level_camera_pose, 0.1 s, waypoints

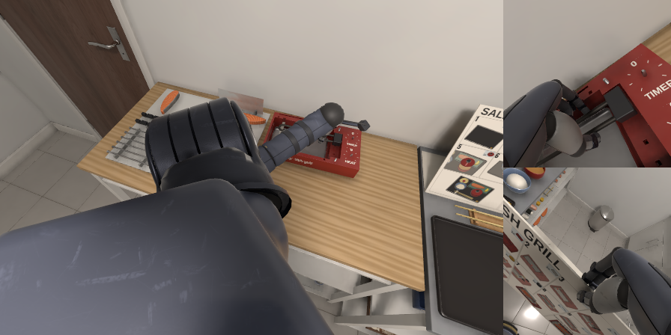R 462 310 -318, -19 98 8, 89 21 -40, 0, tips 15 39 125, 21 54 125, 5 50 126, -13 47 121, -27 50 109. L 262 635 572, -1 100 3, -29 2 -96, 18, tips 15 -24 125, 15 -69 125, 6 -45 63, -10 -42 56, -22 -42 51. Base. Head 73 56. Camera 694, 0 83 56, 100 0 0
R615578170481598508589521460000t500500500i500500500m500500500r500500500l500500500 L566659393499600503471502404018t500500500i500500500m500500500r500500500l500500500 B500500500 E500500

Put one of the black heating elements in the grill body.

R616577171t499515495i499492497m499495497r500499499 L566660393498600504470503405003t502489498i501510498l501501501 E497499
